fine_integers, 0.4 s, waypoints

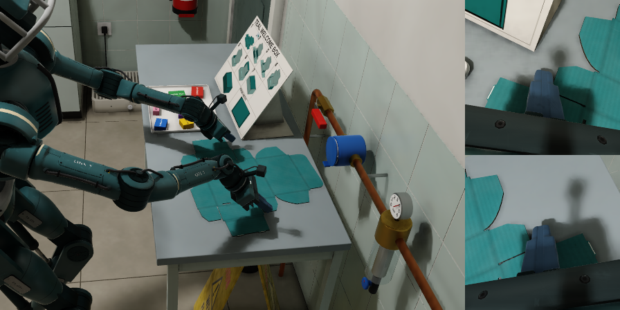R 722 -129 821, 70 -7 -71, -9 -100 0, 0. L 673 221 819, 66 23 -71, 33 -94 0, 0. Base. Camera 331 -1325 1948, 18 78 -60, 98 -17 7
72204,-12911,82076,28652,-1306,11835,0,67345,22088,81900,-27553,-4729,-11294,0,0,0,0

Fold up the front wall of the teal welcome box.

71937,-12939,79429,28645,-1289,11879,0,67089,21973,79307,-27560,-4693,-11347,2,4,-1,-1
